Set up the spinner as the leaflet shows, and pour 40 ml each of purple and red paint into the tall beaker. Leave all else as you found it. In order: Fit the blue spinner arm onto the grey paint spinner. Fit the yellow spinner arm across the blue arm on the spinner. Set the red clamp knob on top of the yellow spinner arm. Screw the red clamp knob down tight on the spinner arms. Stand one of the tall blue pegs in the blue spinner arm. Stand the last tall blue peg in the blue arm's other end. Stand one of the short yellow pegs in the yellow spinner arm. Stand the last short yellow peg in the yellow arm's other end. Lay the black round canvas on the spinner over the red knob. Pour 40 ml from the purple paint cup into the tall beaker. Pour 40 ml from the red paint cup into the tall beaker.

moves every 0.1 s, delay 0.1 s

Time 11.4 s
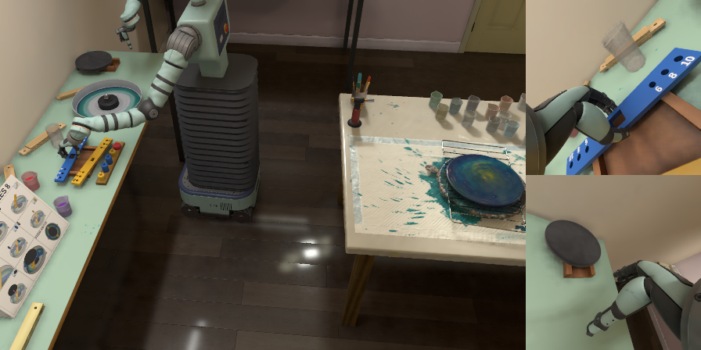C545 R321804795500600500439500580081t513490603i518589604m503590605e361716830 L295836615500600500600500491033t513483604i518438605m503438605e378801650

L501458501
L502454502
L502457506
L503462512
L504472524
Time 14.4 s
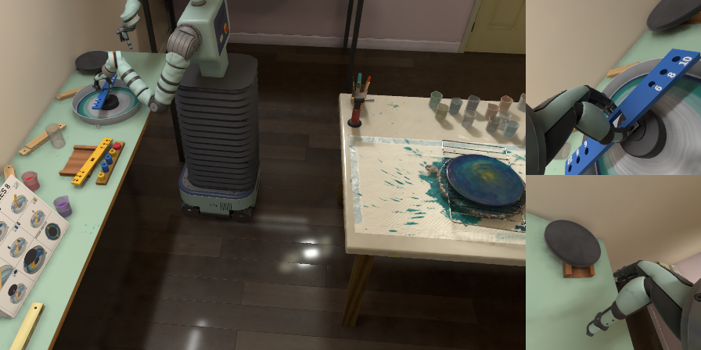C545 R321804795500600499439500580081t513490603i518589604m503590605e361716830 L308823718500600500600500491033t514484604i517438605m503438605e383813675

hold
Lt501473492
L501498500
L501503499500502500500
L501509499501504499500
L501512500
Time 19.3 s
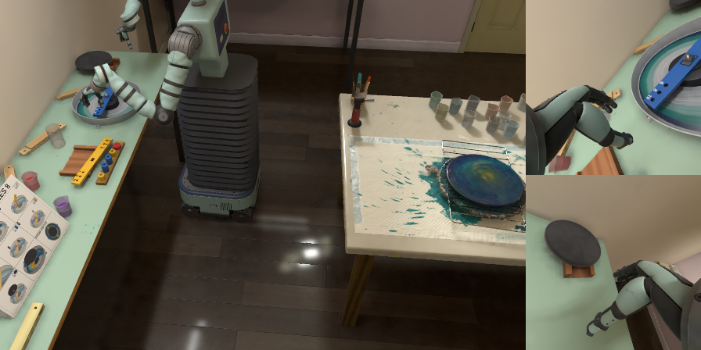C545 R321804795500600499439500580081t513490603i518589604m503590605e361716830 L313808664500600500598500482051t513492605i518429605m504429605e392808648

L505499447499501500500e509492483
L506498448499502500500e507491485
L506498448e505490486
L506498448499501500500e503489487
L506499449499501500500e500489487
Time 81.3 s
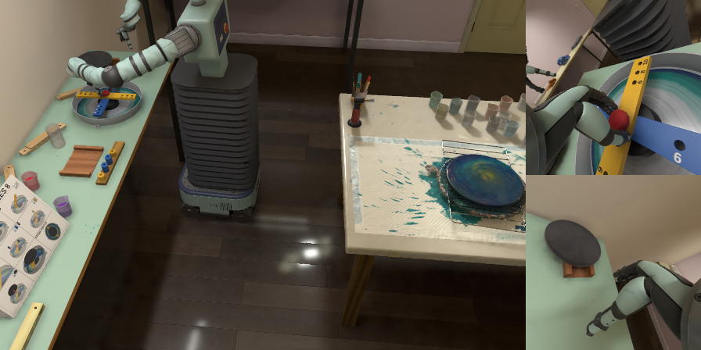C545 R321805795500600499439500580081t513490603i518589604m503590605e362716830 L308826717500600499444499417043t512488604i518433605m503433605e346766658

L501498500501451500500
L501498500501450501500t500495500i500505500m500504500
L501499500501450501500
L502498501502464500500t500495500m500504500
Lt500495500i500499500m500504500
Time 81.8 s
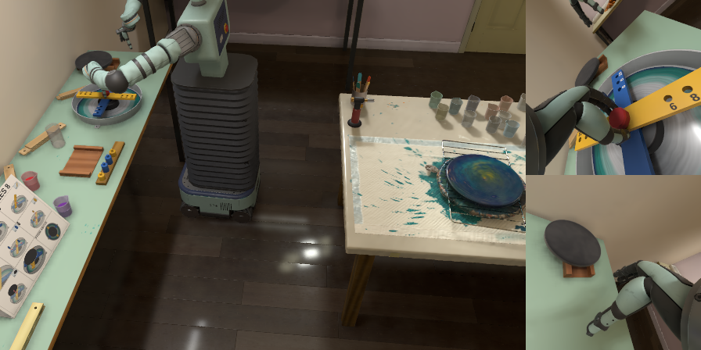C545 R321804795500600499439500580081t513490603i518589604m503590605e361716830 L308827717500600499531499405036t512485605i518437605m503437605e355760640

L501499501500509500500t500499500i500501500m500499500
L501499500499531500500t501495499i500504500m500501500
L501498501500544500500t501487497i500510498m500504499
L501498501500547500500t502482495i500514497m500507498
L502498501500548500500t501485497i500512498m501505499
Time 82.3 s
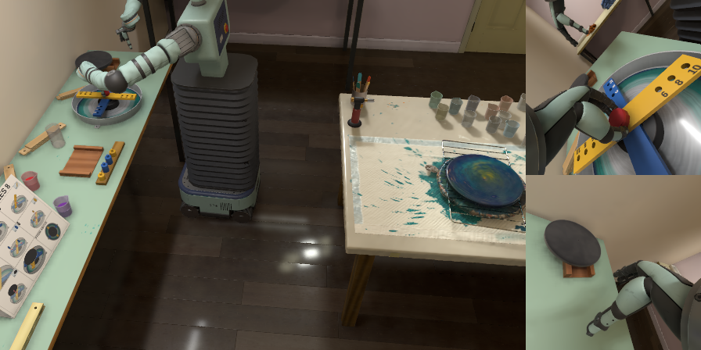C545 R321805795500600499439500580081t513490603i518589604m503590605e361716830 L308827717500600500490500401029t514480604i518438605m503439605e353762644

L503498501500548500500t500495499i500505499m501500500
L503498501500537500500t499505500i500497500m501495500
L503497500499518500500t499508500i500495500m500493500
Lt498508500i500494500
Li500496500
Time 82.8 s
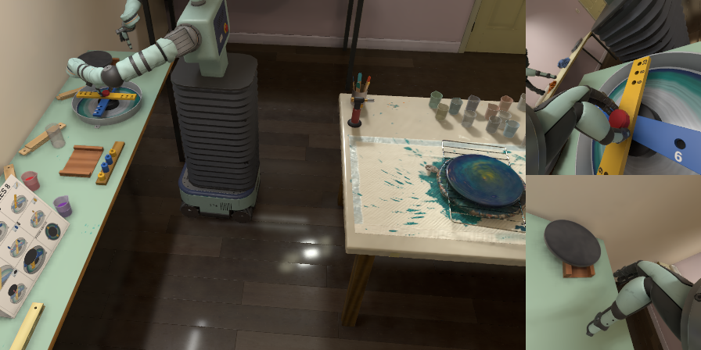C545 R321805795500600499439500579081t513490603i518589604m503590605e361716830 L308826717500600500435500424038t513485604i518435605m504435605e346765658

Lt499503500i500499500
Lt500501500
L500499501
L500499501t500499500
L501499500
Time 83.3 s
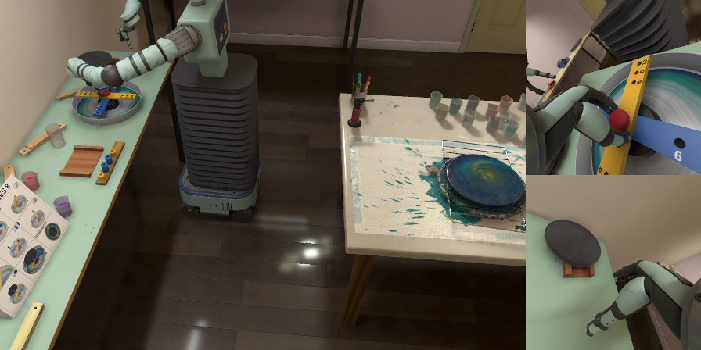C545 R321805795500600499439500580081t513490603i518589604m503590605e361716830 L308826717500600500435500424044t513489604i518433605m503433605e345765658

hold
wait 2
L501499500500493500500
L501499500500482500500e505498487
L501498500500468501500
L501498500500456501500
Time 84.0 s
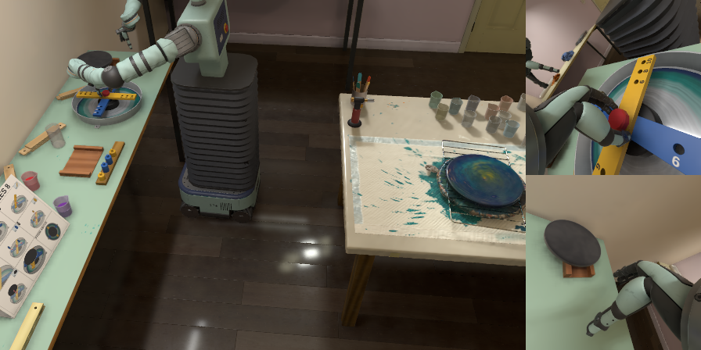C545 R321805795500600499439500580081t513490603i518589604m503590605e361716830 L307827717500600499445500416043t513488604i518433605m503433605e347765655

L502498500501450500500
L502498500501449500500
L501498500500452501500
L502498501501456501500
L502498502501456500500e508507493
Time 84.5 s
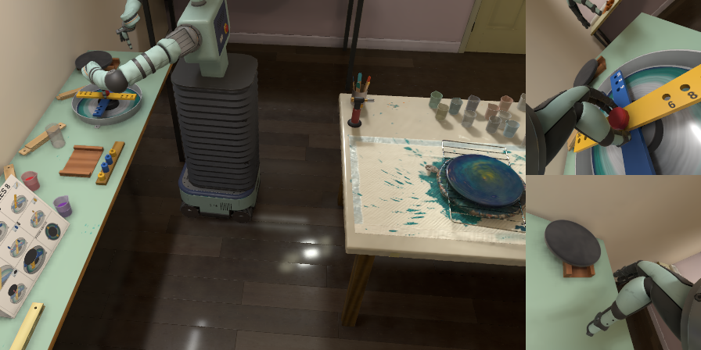C545 R321804795500600500439500580081t513490603i518589604m503590605e362716830 L308827717500600498531498405043t513488604i518433605m503433605e354758640

L501499502501454500500
L500498500500451501500
L500498500500449501500
L499498500500448501500
L500498501499447501500
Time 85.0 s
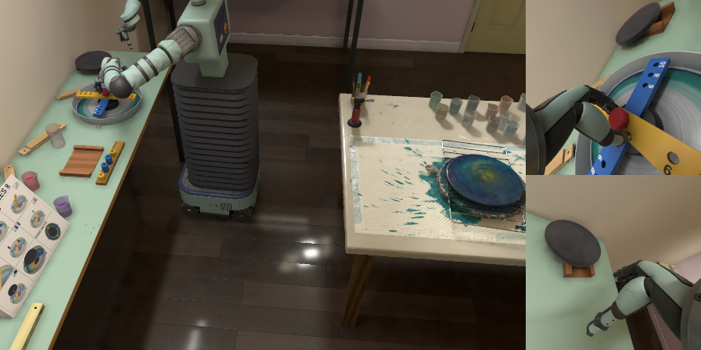C545 R321804795500600500439500580081t513490603i518589604m503590605e361716830 L308827717501600500593499464043t513488604i518433605m503433605e357767641

L501498501499447501500t500495500i500505500m500504500
L501499500499448501500e487521541
L501499500498462500500i500505500m500504500
Lt500496500i500505500m500504500
L501498500499510500500t500501500i500505500m500504500
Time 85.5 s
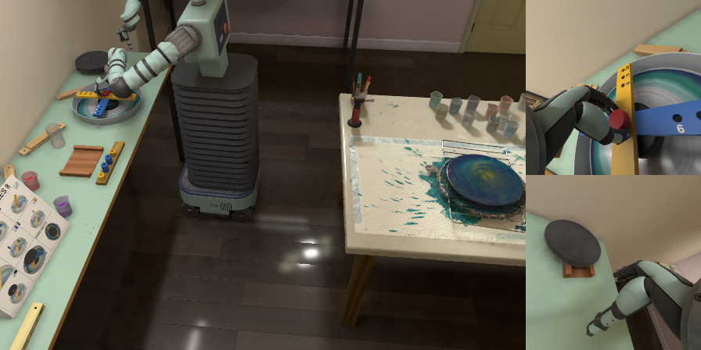C545 R321805795500600499439500580081t513490603i518589604m503590605e361716830 L308827717500600501586500552035t513485604i518438605m503436605e351779658

L501499499500534500500i500505500m500504500
L501499499500548500500i500499500m500504501
L502498500499552500500i500499500m500504501e511477465
L502498500500553500500m500505500
L501499501500553500500t500495500i500505499m500501499
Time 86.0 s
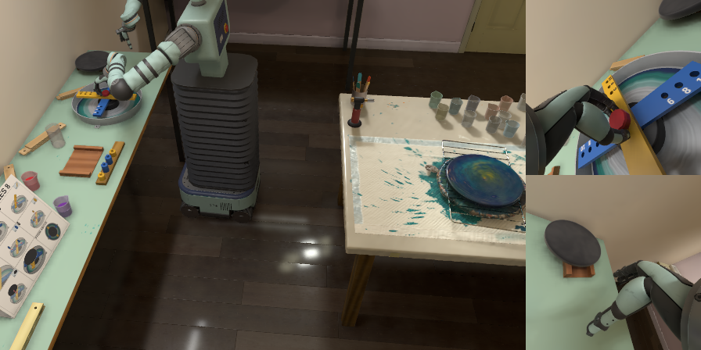C545 R321804795500600499439500580081t513490603i518589604m503590605e361716830 L308827717500600499600500494033t512486604i518438606m503441606e355772646

L501498501500541500500t501488498i500510498m500502498
L501497501501520500500t502482496i499514497m501505498
Lt501485497i500512497m501505498
Lt500484497i500513497
Lt500484496
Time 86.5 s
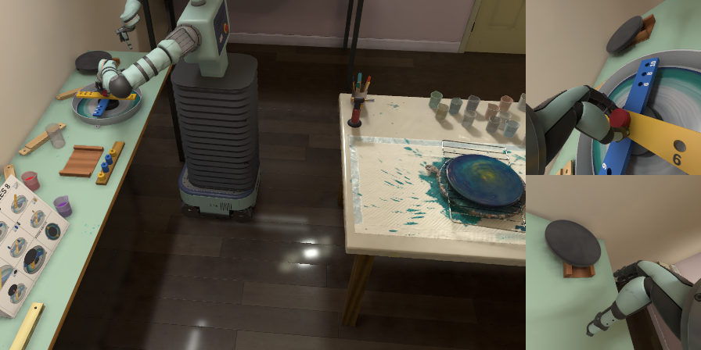C545 R321805795500600500439500580081t513490603i518589604m503590605e361716830 L307827717500600500580500440028t514482604i517440605m503443605e358764639

L503498501500508500500t501474491i499520494m500508497
L503498501500523500500t502466486i499525491m501511496
L503498501500534499500i499526490
L502498501500537499500t502465485i499529489m501514495
L502497501500528500500
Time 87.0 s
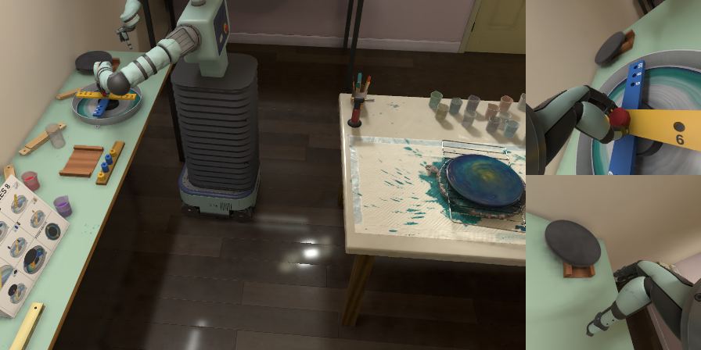C545 R321805795500600500439500580081t513490603i518589604m503590605e361716830 L307827717500600500559500420026t514480604i518440606m503443605e356759638

L503497502500514501500t500465485
hold
Lt499464484m501510496
hold
L504498501500500499500t498481494i497515496m501505498
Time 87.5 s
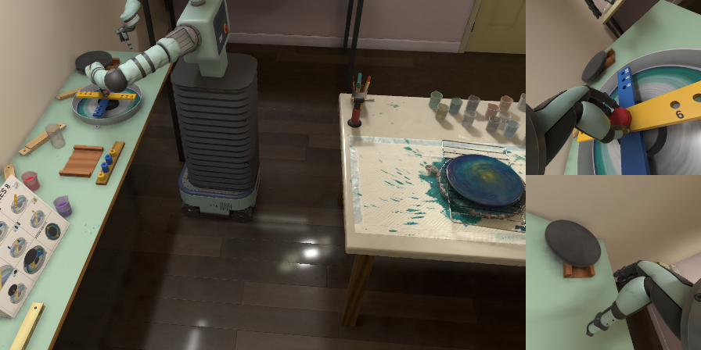C545 R321805795500600500439500580081t513490603i518589604m503590605e361716830 L307827717499600500538501407025t516481604i521440606m503445605e355758639

L504498501500498499500t500501500i500501500m500501500
L504498501499497499500i500499500m500499500
L504498501499496500500t500501500i501499500m500499500
L504498501500496500500t500501500i501498500m500499500
L503498501500496499500t501502500i501498500m500498500
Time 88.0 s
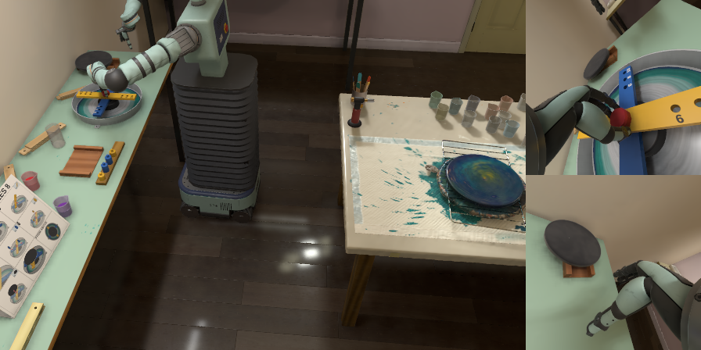C545 R321805795500600499439500580081t513490603i518589604m503590605e361716830 L307827717499600500543500410031t516483604i520438606m503443605e355757639

L502499501500497499500t499508499i500493499m500491499
L502499501t498507500i498493499m501489499
L502498501500499500500t497504500i497497499m501490499
Lm501497500
L501499500t498499500
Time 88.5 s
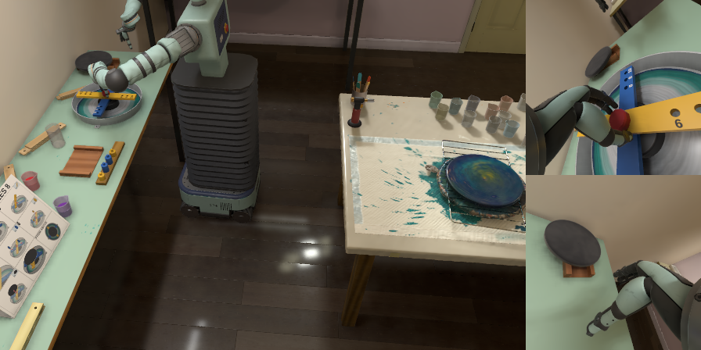C545 R321804795500600499439500580081t513490603i518589604m503590605e361716830 L308827717500600500546501411046t514490604i519431605m503431605e355757639

L501499500499496500500
L501499500499489500500
L502499501500477500500e504511498
L503499501500462500500
L502498501500451500500
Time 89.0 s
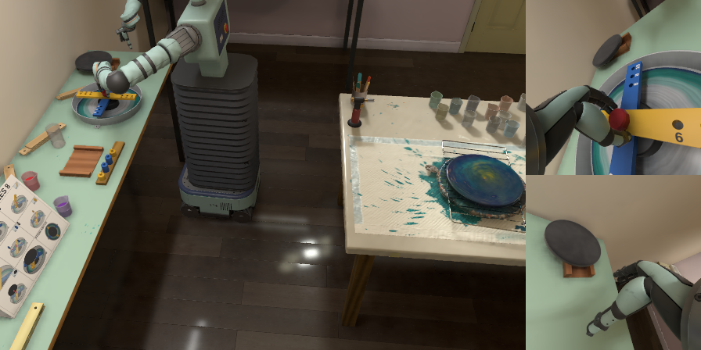C545 R321805795500600499439500580081t513490603i518589604m503590605e361716830 L308827717501600499568499426044t513489604i518432605m504432605e356759638

L500497501500447501500
L500498501500446501500t500495500i500505500m500504500
L500498501500447501500
L501498501500458501500m500504500
Lt500496500i500504500m500504500
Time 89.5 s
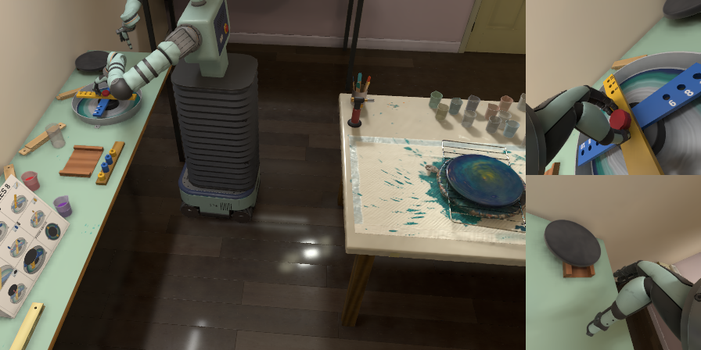C545 R321805795500600499439500580081t513490603i518589604m503590605e361716830 L307827717500600501599500514037t513486604i518436605m504436605e355774648

L502499501499502500500t500501500i500504500m500504500
L502499500499517500500i500504500m500504500
L502499500499525500500i500504500m500504500
L501499500500527500500i500499500m500504500
L501498500500523500500m500504500
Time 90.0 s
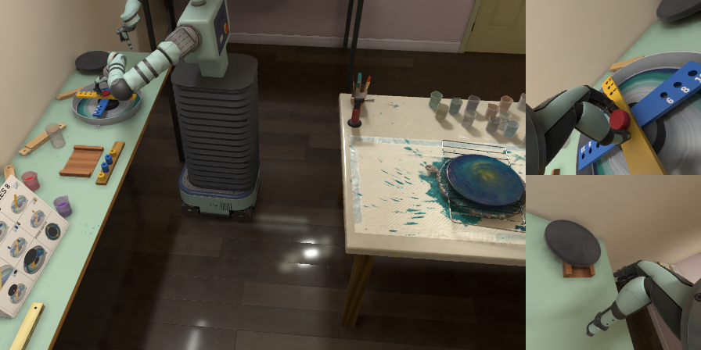C545 R321804795500600499439500580081t513490603i518589604m503590605e361716830 L308827717499600500600501496034t512487604i518440605m504441605e355774647

L502498500500512500500t501496500i500502500m499500500
L501498501t501489499i500507499m500502499
Lt502482497i499512498m500504499
Lm500504499
L502498501500507500500t502481495i499513496m500505498
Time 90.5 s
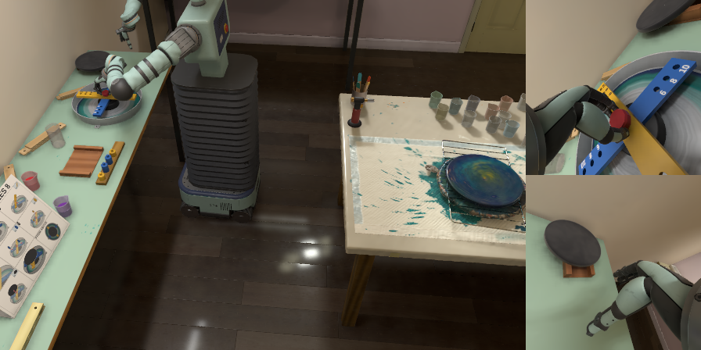C545 R321805795500600499439500580081t513490603i518589604m503590605e361716830 L307827717499600500598501481028t513482604i518441605m503443605e357771643

L502498501500521500500t503472491i500519494m500508497
L502498501500532499500t503470489i500521492m501509496
L502498502500537499500t501467487i500524491m501510496
L502498503500530500500t498467486i499526490
L503498503500515500500t495468486
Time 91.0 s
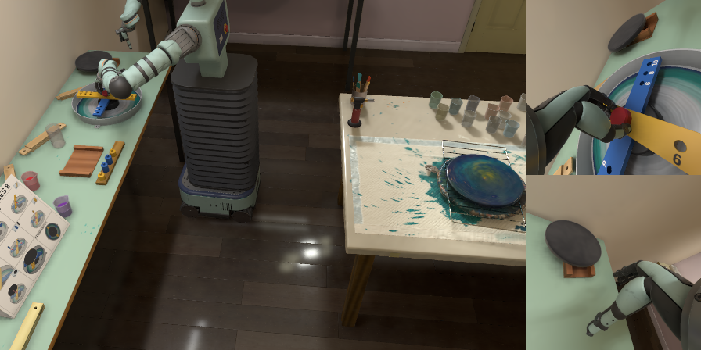C545 R321805794500600500439500579081t513490603i518589604m503590605e361716830 L307827716500600500579500438025t520480604i517440605m503445604e358765638

L503497503500505500500t493468486i501526490
hold
Lt491469486i505526490
L503498503500499499500t496482494i503515496m501505498
L503498503500496499500t499498500i499502500m500501500
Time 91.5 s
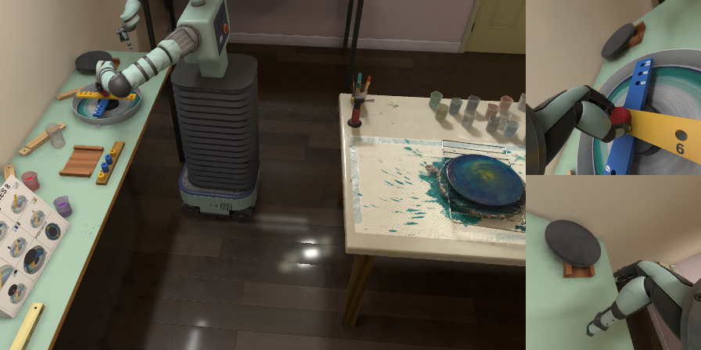C545 R321804795500600500439500580081t513490603i518589604m503590605e362716831 L307827716499600500574500433025t521480604i517440605m502446604e358763638

L504498503500493500500t501500500i496500500m499499500
L503498503500492500500t500501500i498499500m500498500
L502498502500491500500t501501500i498498500m500497500
L502498502500491500500t501501500i498498500m500497500
L502499501500487499500t498508500i500492500m500490500e497504505
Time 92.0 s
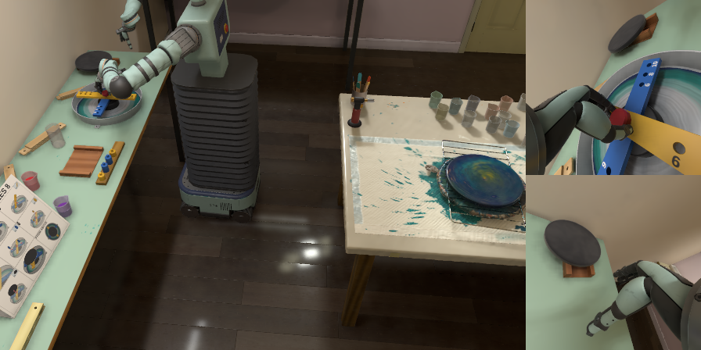C545 R321804795500600499439500580081t513490603i518589604m503590605e362716831 L307827717499600500583500444031t520483604i513438605m501442605e358765638

L501499501500480500500t495509500i503491500m502486500
L501498501500474500500t494507500i504494500
L501498500500472500500t495503500i504499500m502495500
L501494500500478501500t496500500m501500501
L501484501499489501500i502501500
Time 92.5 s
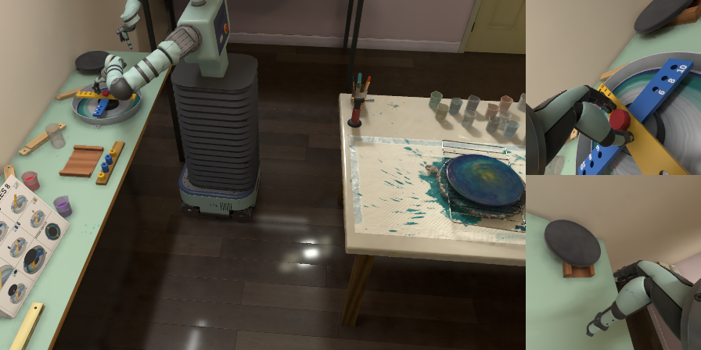C545 R321805795500600499439500580081t513490603i518589604m503590605e361716830 L308826717500600500598500483049t515491604i516430605m503429605e356770643

L502481501
L502488500m500501500
hold
hold
hold
L501499501e506515502
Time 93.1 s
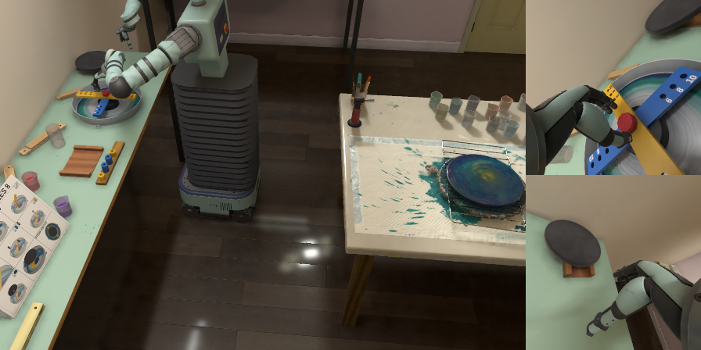C545 R321805795500600499439500580081t513490603i518589604m503590605e361716830 L308821717499600500599500488048t513491604i518431605m503430605e355769644

Le514534505
Le520544509
L501499500500500500500e522547514
Le524547520
Le525545526
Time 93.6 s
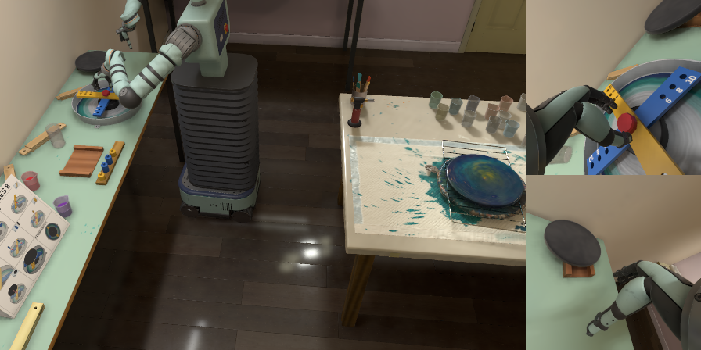C545 R321804795500600499439500580081t513490603i518589604m503590605e361716830 L308821717500600500599500488048t513491604i518431605m503430605e363786647

Le525542531
Le525538537
L501499500e519527531
Le509512516
hold
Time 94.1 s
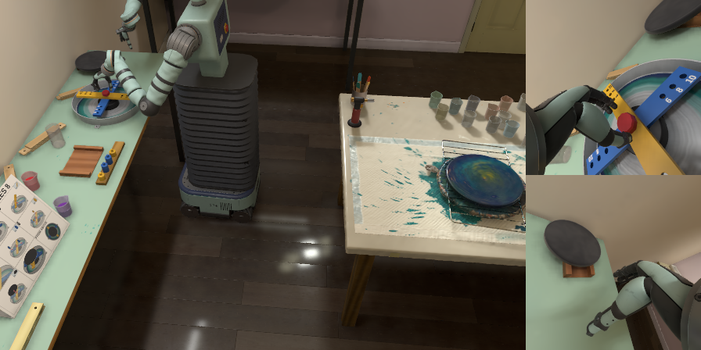C545 R321804795500600499439500580081t513490603i518589604m503590605e361716830 L308821717500600500599500488048t513491604i518431605m503430605e376807663

hold
L501502501500492500500t500499500i500501500m500502500
L501506501500485500500t500495500i500503500
L502507501500483501500t500499500i500501500
L502508501500482501500t500494500i500504500m500502500
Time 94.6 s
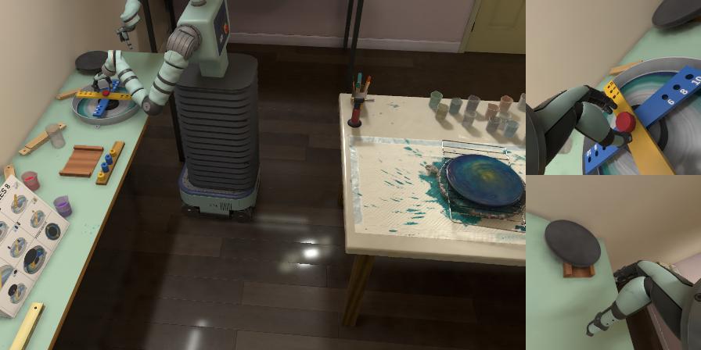C545 R321805795500600499439500580081t513490603i518589604m503590605e361716830 L308823717500600500600500499045t513490604i518432605m503432605e378809668

L501507501500482500500t500499500i500502500m500503500
L501504500500483500500t500496500i500505500m500505500
Lt500496500i500505500m500505500
L501499500499503500500i500505500m500505500
L501498500500518500500t500496500i500505500m500505500e493492473
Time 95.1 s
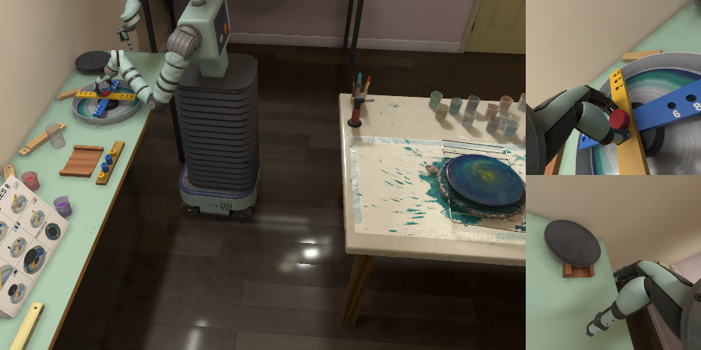C545 R321805795500600499439500580081t513490603i518589604m503590605e361716830 L308826717500600500596500528036t513485604i518437605m503437605e381813677

L501498500500530500500t500499500i500501500m500505500
L501498499500536500500t499501500m500506500
L501498499500535500500t499494499i500505499m500502499
L501498500501521500500t500484496i500510497m500503498
L501498501501507500500t501481495i500513496m501505497
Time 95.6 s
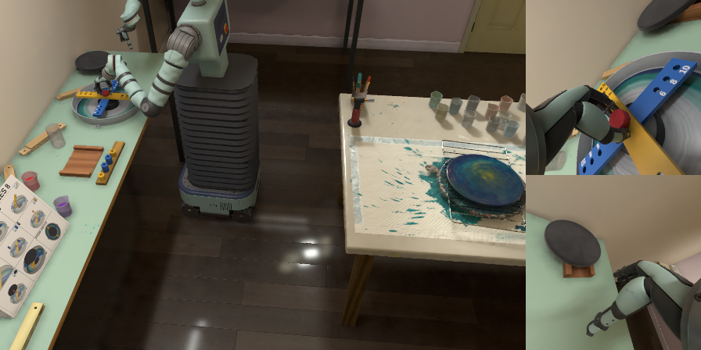C545 R321804795500600499439500579081t513490603i518589604m503590605e361716830 L308827717500600499597500477031t513484605i518439606m503442606e377806659

Lt501485496i500511497
Lt501483496i499512498
L501497501500502500500t501477493i499516496m500506498
L502497501500512500500t503466486i499523492m500510496
L501497501500522500500t503465485i499524491m501511496
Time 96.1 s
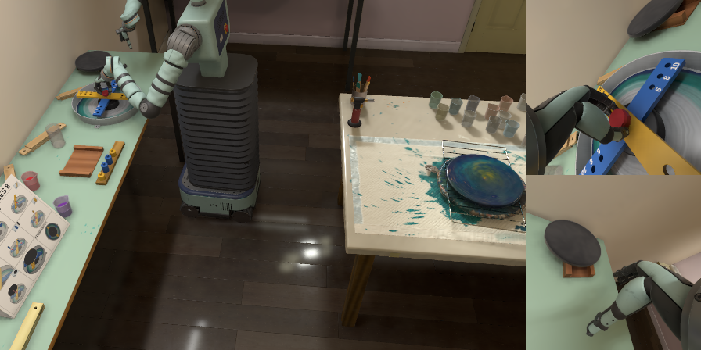C545 R321805795500600499439500579081t513490603i518589604m503590605e361716830 L308827717500600500595500470027t513481604i518440605m503443605e377805657

L501497502500527500500t503464484i499527490m501512496
L502497502500526500500t500465484
L502497503501517500500t497465484
hold
Lt492466484i505528489
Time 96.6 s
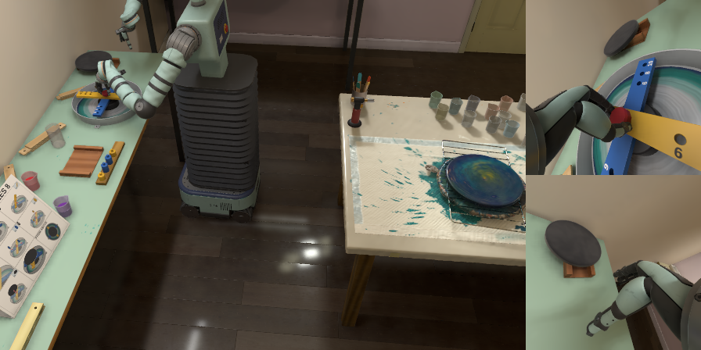C545 R321805795500600500439500579081t513490603i518589604m503590605e361716830 L307827716499600500576501435024t521479604i512440605m501446604e374799650

hold
L503497504500500500500t497473490i505523492m502507497
L503497504500497500500t497490498i502508499m501502499
L503497504500494499500t500501500i499500500m500499500
L503497503500492499500t500501500i498499500m500498500
